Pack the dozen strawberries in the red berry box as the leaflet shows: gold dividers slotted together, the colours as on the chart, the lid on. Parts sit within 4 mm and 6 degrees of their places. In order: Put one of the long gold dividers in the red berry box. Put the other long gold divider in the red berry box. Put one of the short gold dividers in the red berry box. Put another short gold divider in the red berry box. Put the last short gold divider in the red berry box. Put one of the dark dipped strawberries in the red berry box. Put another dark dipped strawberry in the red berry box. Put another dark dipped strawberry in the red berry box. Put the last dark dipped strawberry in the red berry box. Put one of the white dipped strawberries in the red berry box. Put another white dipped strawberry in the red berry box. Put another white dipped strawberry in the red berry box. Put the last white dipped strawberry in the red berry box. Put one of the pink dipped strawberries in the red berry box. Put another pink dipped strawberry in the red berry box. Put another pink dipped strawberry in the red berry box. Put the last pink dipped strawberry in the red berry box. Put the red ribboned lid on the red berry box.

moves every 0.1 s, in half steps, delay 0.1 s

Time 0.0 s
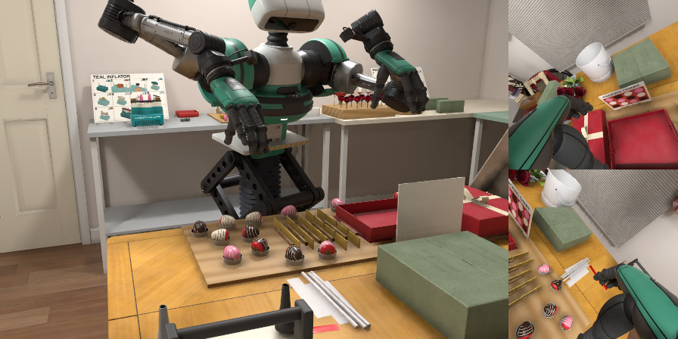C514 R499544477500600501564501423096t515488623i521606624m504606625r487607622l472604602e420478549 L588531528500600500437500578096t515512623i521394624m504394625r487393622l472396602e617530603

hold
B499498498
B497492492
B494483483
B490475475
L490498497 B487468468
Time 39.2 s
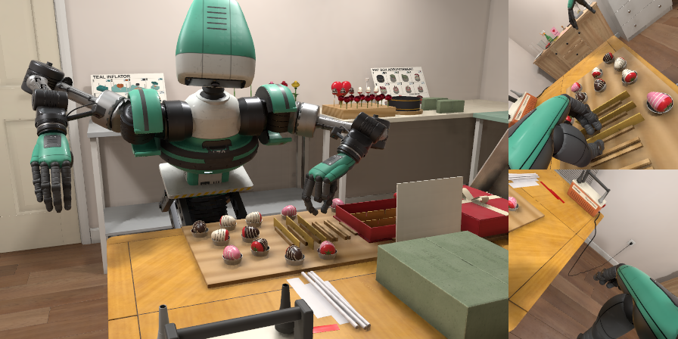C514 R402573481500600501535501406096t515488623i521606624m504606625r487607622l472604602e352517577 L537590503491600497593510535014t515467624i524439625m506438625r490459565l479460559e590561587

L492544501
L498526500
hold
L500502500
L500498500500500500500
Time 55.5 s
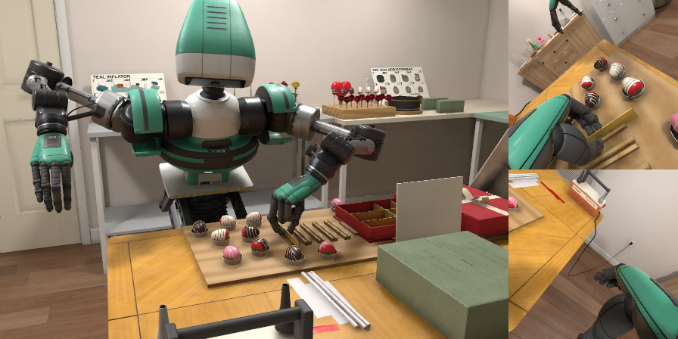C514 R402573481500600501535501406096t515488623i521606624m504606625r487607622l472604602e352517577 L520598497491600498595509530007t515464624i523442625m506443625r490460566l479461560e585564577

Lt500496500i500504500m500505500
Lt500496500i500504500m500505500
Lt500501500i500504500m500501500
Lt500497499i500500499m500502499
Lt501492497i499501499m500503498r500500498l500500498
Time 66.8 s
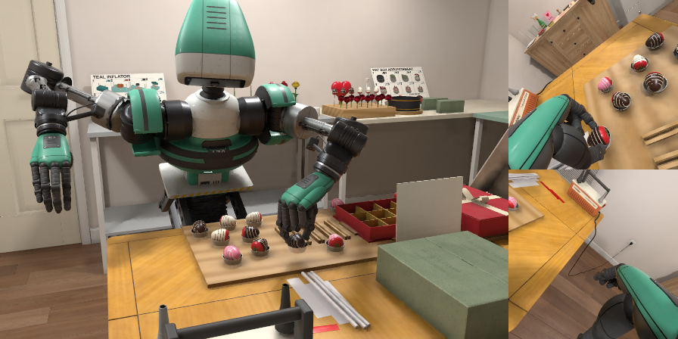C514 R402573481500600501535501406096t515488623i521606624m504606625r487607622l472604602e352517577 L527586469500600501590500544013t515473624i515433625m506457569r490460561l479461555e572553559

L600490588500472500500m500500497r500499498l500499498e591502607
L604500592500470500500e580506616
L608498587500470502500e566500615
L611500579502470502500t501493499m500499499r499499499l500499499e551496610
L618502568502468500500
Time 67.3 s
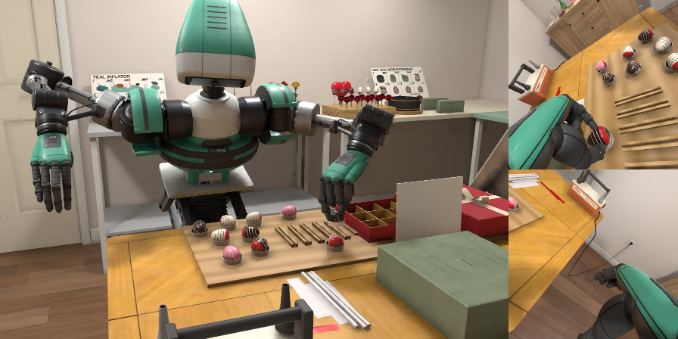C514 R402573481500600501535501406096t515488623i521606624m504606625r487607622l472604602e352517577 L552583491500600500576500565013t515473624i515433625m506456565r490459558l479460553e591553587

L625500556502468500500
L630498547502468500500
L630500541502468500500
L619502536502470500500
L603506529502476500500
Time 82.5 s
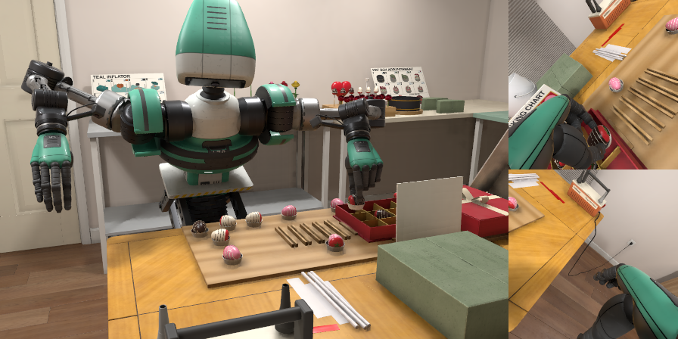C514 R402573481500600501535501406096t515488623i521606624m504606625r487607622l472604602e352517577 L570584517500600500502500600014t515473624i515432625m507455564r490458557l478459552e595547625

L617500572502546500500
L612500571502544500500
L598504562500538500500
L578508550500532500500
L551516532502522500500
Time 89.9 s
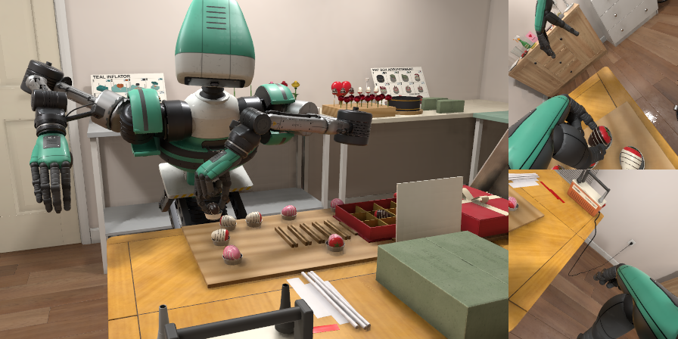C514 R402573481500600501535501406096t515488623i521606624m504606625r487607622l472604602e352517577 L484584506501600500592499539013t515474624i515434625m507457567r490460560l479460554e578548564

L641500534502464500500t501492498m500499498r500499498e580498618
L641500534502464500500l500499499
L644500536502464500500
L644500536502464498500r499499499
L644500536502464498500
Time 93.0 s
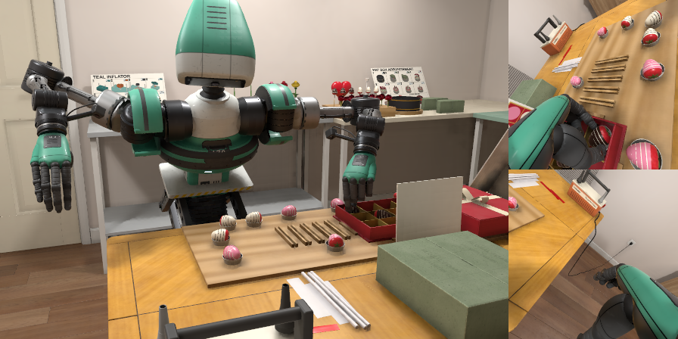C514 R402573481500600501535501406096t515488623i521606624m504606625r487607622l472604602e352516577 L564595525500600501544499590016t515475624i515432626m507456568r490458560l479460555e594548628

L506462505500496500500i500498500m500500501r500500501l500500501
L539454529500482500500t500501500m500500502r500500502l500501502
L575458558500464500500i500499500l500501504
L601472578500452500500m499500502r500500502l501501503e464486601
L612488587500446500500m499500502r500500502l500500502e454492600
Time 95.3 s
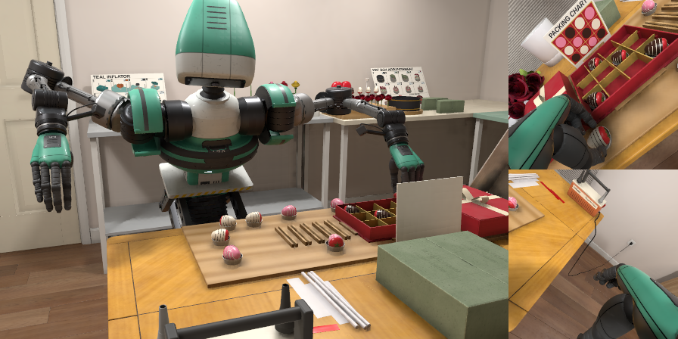C514 R402573481500600501535501406096t515488623i521606624m504606625r487607622l472604602e352516577 L604596556500600501479499598019t515477624i515429626m506456574r490460566l478461559e578542660

hold
Lt500495500i500506500
Lt500498499i500504499
Lt500493498i501508497m500500498r500500498l501500499
Lm500500497r500500497l501500497
L500490500t501491498i501508498m500500497
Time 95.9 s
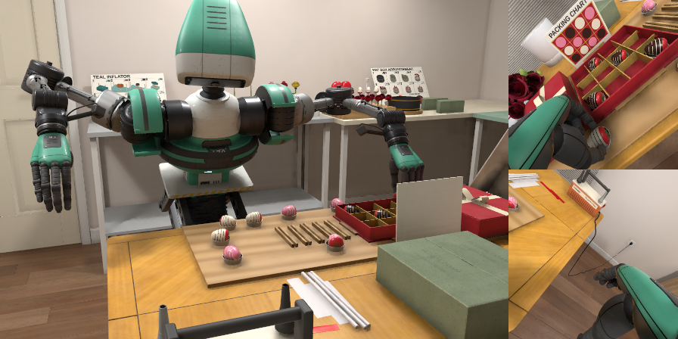C514 R402573481500600501535501406096t515488623i521606624m504606625r487607622l472604602e352516577 L604596556500600501479499598014t515474624i515434625m506456573r490459565l479461559e578542660

L500474500i501507499m500500497r500500497l501500497
L495454488500504500500m500500497r500500497
L487436465500514502500m500500497l500500498
L474442432500526502500i501508498m500500497r500500497l500499498
L464466401500536500500
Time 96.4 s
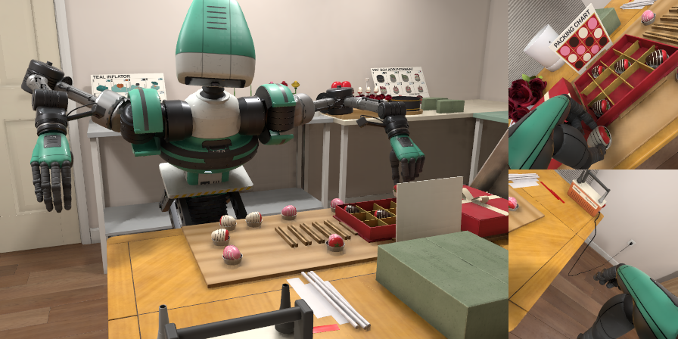C514 R402573481500600501535501406096t515488623i521606624m504606625r487607622l472604602e352516577 L603586552499600501485499599014t515474624i515434626m507456568r490460561l479461554e582543655

L456490381500542500500m500500497r500499498l500499499
L453500375500544500500
L454500377498544500500
L456500379498544500500m500499499r500499499l500499499
L459502391498540500500
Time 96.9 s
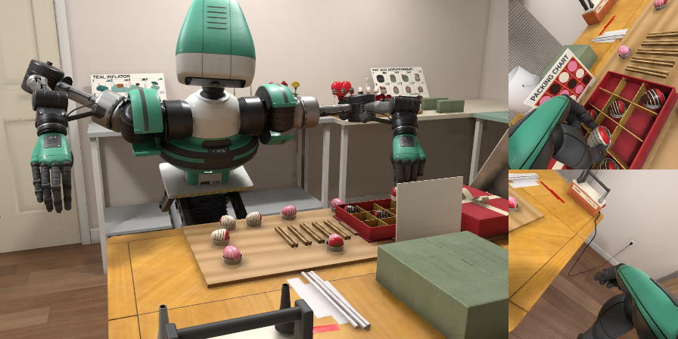C514 R402573481500600501535501406096t515488623i521606624m504606625r487607622l472604602e352516577 L592584522499600501522499598014t515474624i515434625m507456565r490459558l479460553e595547624

L464508407498534500500e507506395
L474512434498524500500
L487512461498514498500
L495514484500506498500
hold
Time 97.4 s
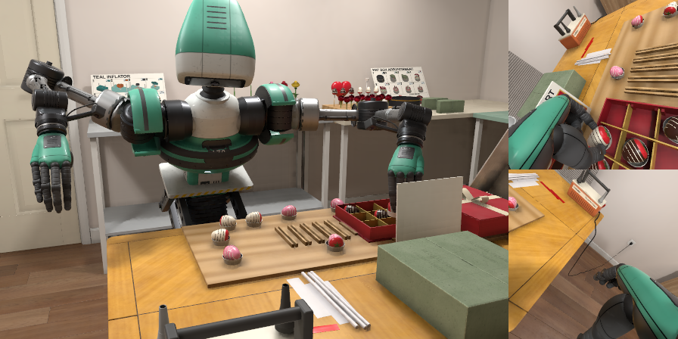C514 R402573481500600501535501406096t515488623i521606624m504606625r487607622l472604602e352516577 L585586504500600501544499590014t515474624i515434625m507455564r490458558l478459552e596549607

L500502500498500500500
hold
hold
L502512500
L502524500
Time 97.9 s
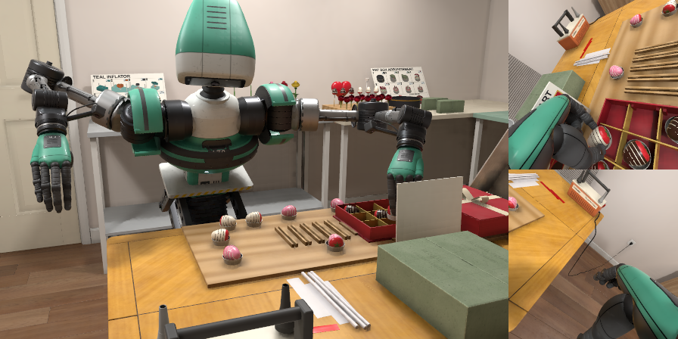C514 R402573481500600501535501406096t515488623i521606624m504606625r487607622l472604602e352516577 L585587503500600500544500590014t515474624i515434625m507455564r490458558l478459552e596549607

L502534502
L500534502
L500528502
L500516500
L500508500
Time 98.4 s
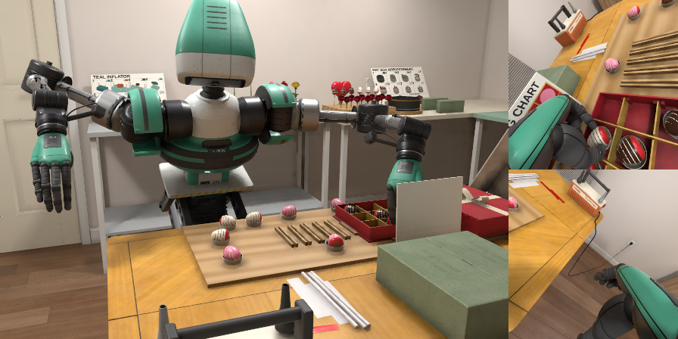C514 R402573481500600501535501406096t515488623i521606624m504606625r487607622l472604602e352516577 L585595504500600500544500590014t515474624i515434625m507455564r490458558l478459552e596551608

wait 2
L500500500t500496499i500504499
Lt501500500i500501500
Lt500501500i500499500
L500496500t500501500i500498500
L500484500t500502500i500498500
L494466501i500498500
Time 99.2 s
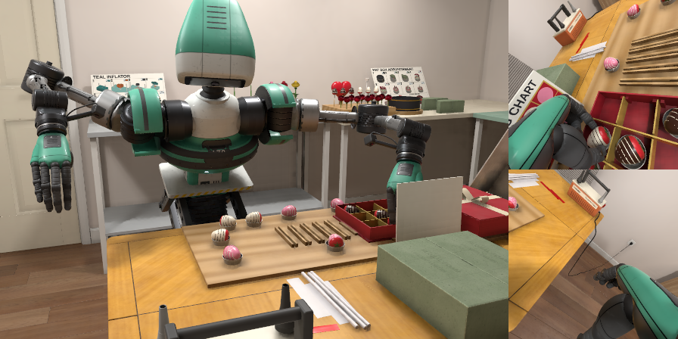C514 R402573481500600501535501406096t515488623i521606624m504606625r487607622l472604602e352516577 L585595504500600501544500590017t515476624i515432626m507455564r490458558l478459552e596551608

L464452507500490500500t500501500i500498500m500501503r500500502l500500502
L429448512500478500500m500501505r500501504l500500503
L395464517500468500500m500500506l501502505
L375484521500464500500m500500506r500500504
L367498521500462500500m500500505l500502503e499490490
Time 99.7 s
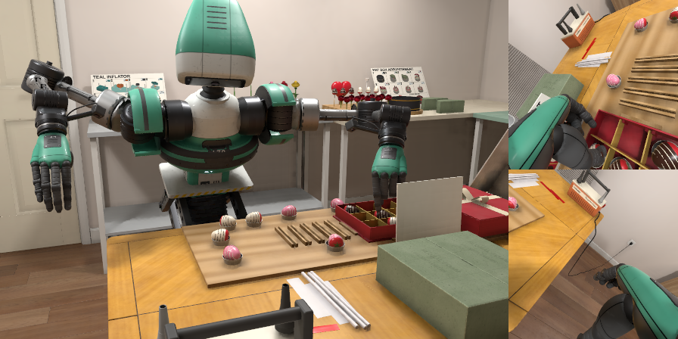C514 R402573481500600501535501406096t515488623i521606624m504606625r487607622l472604602e352516577 L570585506500600501529499596019t515477624i515429626m507456570r490459562l479460556e596548610

L365500521500462502500r500500502l500500502
L365498521500460502500r500500502l500500502
L365500521500460502500
L367498519500460502500r500501501e479494395
L367500521500460502500r500501501e465488376
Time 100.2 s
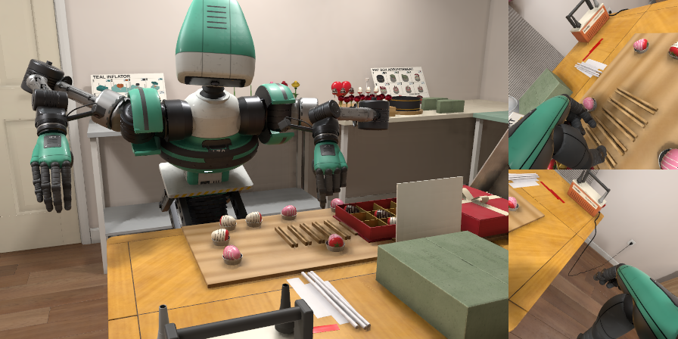C514 R402573481500600501535501406096t515488623i521606624m504606625r487607622l472604602e352516577 L536585512500600500495500600019t515477624i515429626m507456574r490459565l479461559e594547595

L367500521500460500500e446486360
L373502521500462500500e426486358
L393514517502468500500
L421530515502476500500
L456534508
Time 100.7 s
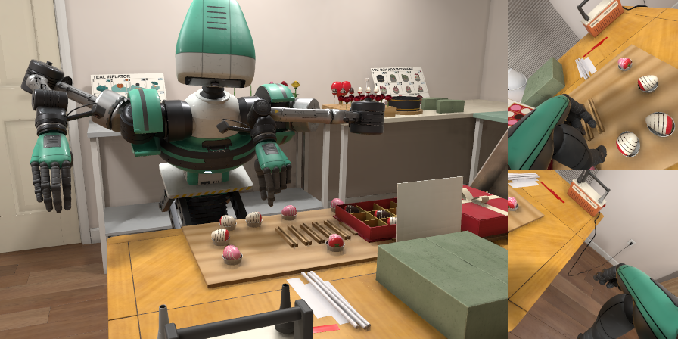C514 R402573481500600501535501406096t515488623i521606624m504606625r487607622l472604602e352516577 L506587517501600500464500593019t515477624i515429626m507456574r491460566l479461560e578545564

L484528503500496502500
L498516502
L500506502500500500500
hold
hold
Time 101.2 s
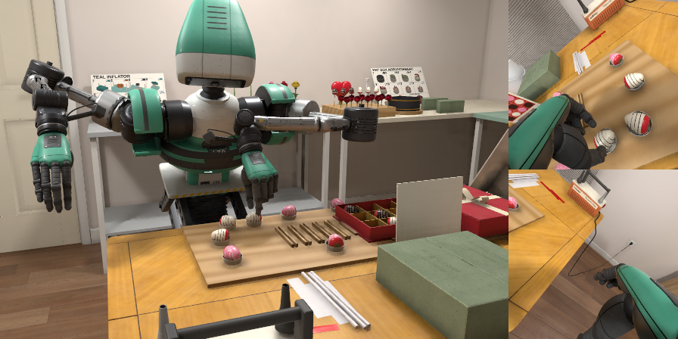C514 R402573481500600501535501406096t515488623i521606624m504606625r487607622l472604602e352516577 L503592518501600500461500592019t515477624i515429626m507456574r491460566l479461560e576547562

hold
L500514502500498500500
L500528502500496500500
L500524502
hold
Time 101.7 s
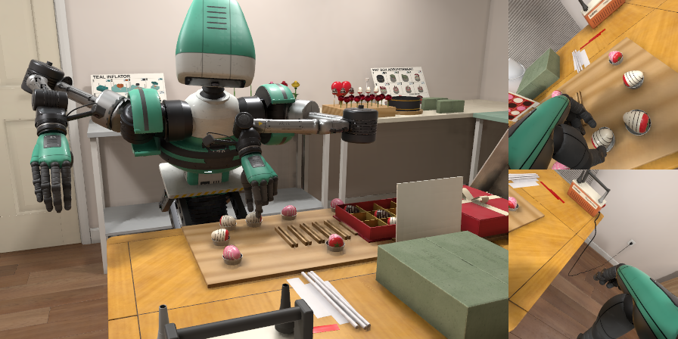C514 R402573481500600501535501406096t515488623i521606624m504606625r487607622l472604602e352516577 L503596518501600500459500591019t515477624i515429626m507456574r491460566l479461560e575549562

hold
Lt500498500i500504500
Lt500496500i500506500
L500500500t500496500i500506500
Lt500499500i500506500
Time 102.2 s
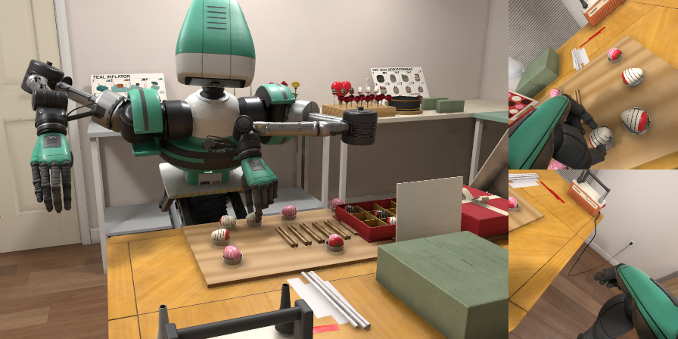C514 R402573481500600501535501406096t515488623i521606624m504606625r487607622l472604602e352516577 L503596518501600500459500591015t515475624i515433626m507456574r491460566l479461560e576549562

Lt500497499i500505498
Lt500493498i501508497m500500497r500500497l500500497
L500498502l501500497
L500482502t501491499m500500497r500500497
L506462499i501506499m500500497r500500497l501499498e504478504
L532442501500508500500m500500497l500500498e531468534
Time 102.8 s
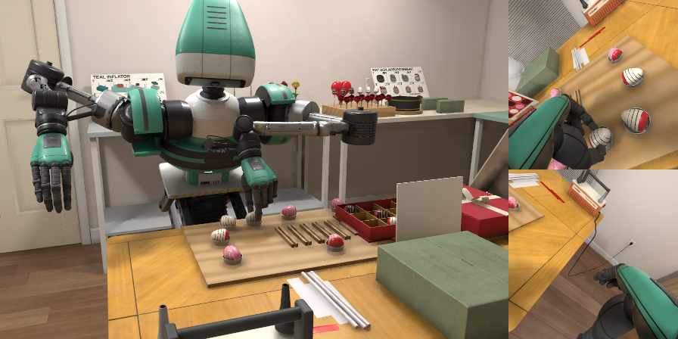C514 R402573481500600501535501406096t515488623i521606624m504606625r487607622l472604602e352516577 L503594518501600500459500591014t515475624i515435625m507456570r491460563l479461557e576548562

L567436504500516500500i501507499m500500497r499500497l500500498
L603454507500524502500t500493498m500500497l500500498
L627480509500530502500
L641496510500534500500i501508498m500499498r500499498l500499498
L643498510500534498500e545508675
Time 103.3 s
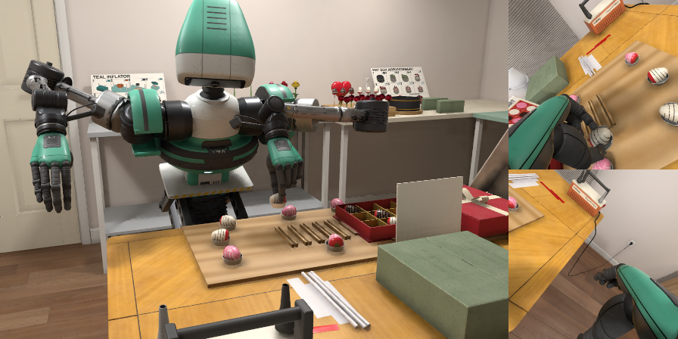C514 R402573481500600501535501406096t515488623i521606624m504606625r487607622l472604602e352517577 L525584519500600501477499597014t515474624i515434626m507456566r490460559l479460554e593546593

L641498510500534498500e524498665
L641500510500534500500r500498499l500499499
L641500510498534500500
L641500510498534500500
L641500510500534500500
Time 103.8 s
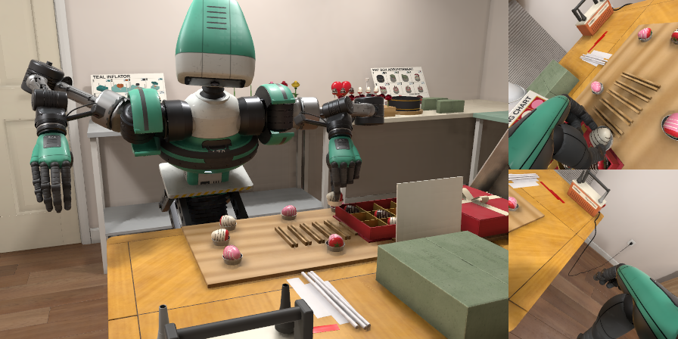C514 R402573481500600501535501406096t515488623i521606624m504606625r487607622l472604602e352516577 L560584521499600500507500600014t515474624i515435626m507455565r490458557l478459552e595546625

L641500510500534498500
L639500510500534498500
L635500511500532498500
L617504508500528500500
L597508508500524500500
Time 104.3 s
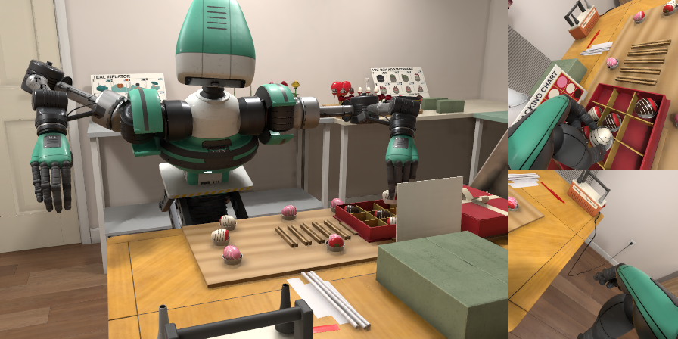C514 R402573481500600501535501406096t515488623i521606624m504606625r487607622l472604602e352516577 L595584524499600500535500594014t515474624i515435626m507455565r490458557l478459552e594547627

L563514505502516498500
L534518503502510498500
L512512501
hold
hold
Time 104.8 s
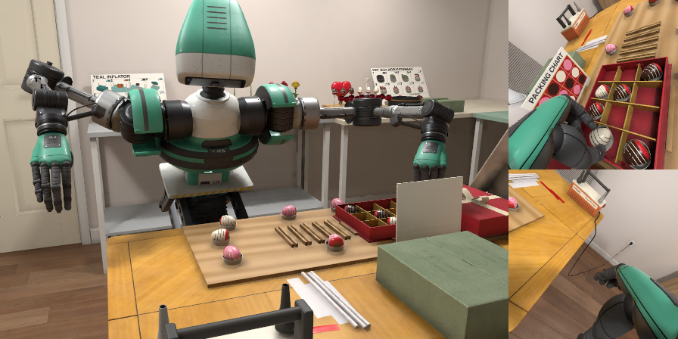C514 R402573481500600501535501406096t515488623i521606624m504606625r487607622l472604602e352516577 L607587525499600501544500590014t515474624i515435626m507455565r490458557l478459552e595548623

L500510500
L500524500
L500532500
L500532500
L500524500
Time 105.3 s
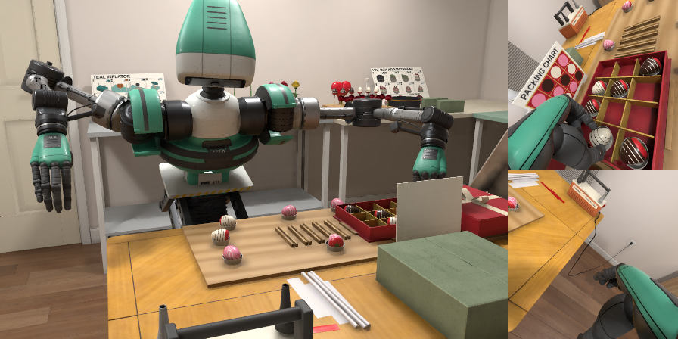C514 R402573481500600501535501406096t515488623i521606624m504606625r487607622l472604602e352516577 L607592524499600501544499590014t515474624i515435626m507455565r490458557l478459552e595548624

L500518502
hold
L500502500t502492498i501507498
hold
hold
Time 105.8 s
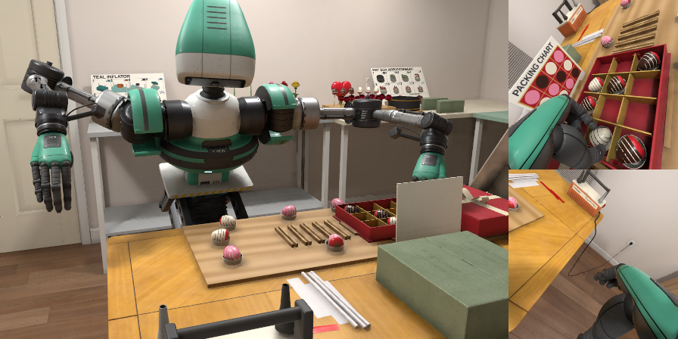C514 R402573481500600501535501406096t515488623i521606624m504606625r487607622l472604602e352516577 L607595524499600501544500590014t516474624i515435625m507455565r490458557l478459552e595549624

hold
Lt500496499i500504499
L500498500t499500500i500501500
Lt500501500i500499500
L500496500t500502500i500498500
L498480500t500502500i500498500
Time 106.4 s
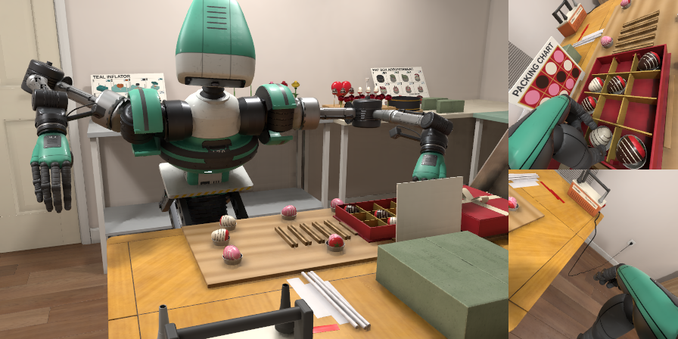C514 R402573481500600501535501406096t515488623i521606624m504606625r487607622l472604602e352516577 L607595524499600501544500590016t515476624i515433626m507455565r490458557l478459552e595549624

L492464499i500498500
L453454496i500497500m500500502r500502502l500501501
L411456491500498500500m500501505r500501504l500500503
L378470486m499501507l500501504
L364486485500496500500r500500502l500501502
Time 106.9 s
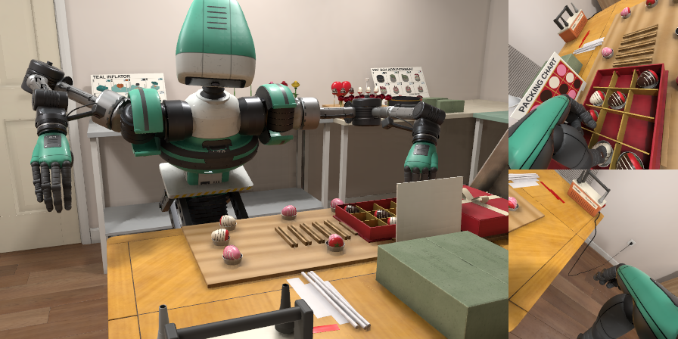C514 R402573481500600501535501406096t515488623i521606624m504606625r487607622l472604602e352516577 L595586523500600501543499590019t515477624i515429626m507456569r490459560l478459554e595547625

L358500486500496500500r500500502l501502504
L356500484m500500502r500500502e504498482
L356500484498496502500m500500502r500500502e505496465
L356496484r500500502l500500502e506496453
L356500486500496502500r500500502
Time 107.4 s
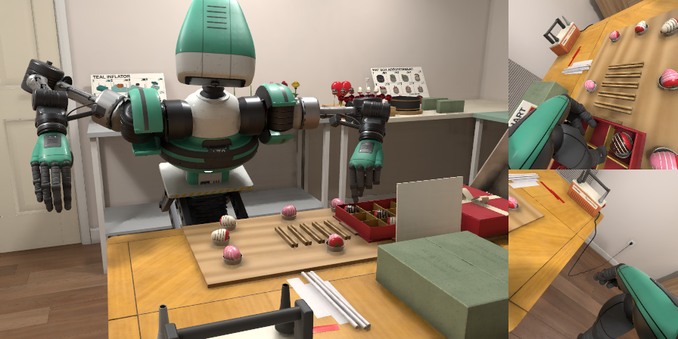C514 R402573481500600501535501406096t515488623i521606624m504606625r487607622l472604602e352516577 L559585520500600501540499592019t515477624i515429626m506456573r490459563l479461558e595547619

L358498484m500500501r500500502
L358500486500496500500
L356500486500496500500r500501501e487496389
L356498486500496500500e476492378
L356498486500496502500e461490371
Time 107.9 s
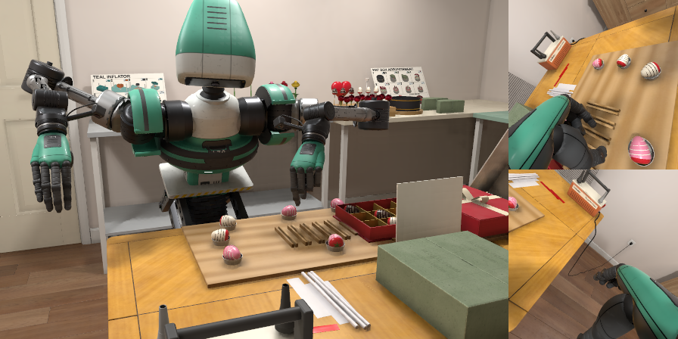C514 R402573481500600501535501406096t515488623i521606624m504606625r487607622l472604602e352516577 L523585516501600501537499593019t515477624i515429626m506457574r490460566l478461560e593546593

L358500486500496502500e445494368
L362502486498496500500e433492373
L381512488e431498393
L407526492500498500500e439506421
L448532496e466512459
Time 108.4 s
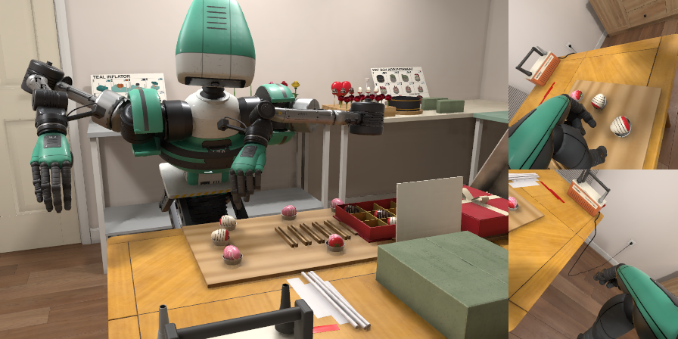C514 R402573481500600501535501406096t515488623i521606624m504606625r487607622l472604602e352516577 L490587512501600501535499594019t515477624i515429626m506457574r490460566l478461560e578545564

L480530500
L498520500
hold
hold
hold
